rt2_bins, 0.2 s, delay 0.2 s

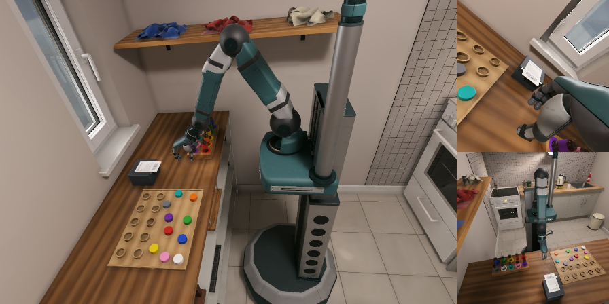R 514 -47 125, 0 0 -100, 99 -13 0, 44, tips 15 18 124, 21 76 126, 4 77 126. Base. Camera 118 817 870, 16 -76 -62, -99 -13 -10

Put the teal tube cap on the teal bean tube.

0 133 162 113 128 128 146 139 128 128 128 128 128 128 128 128 128 128 128 128
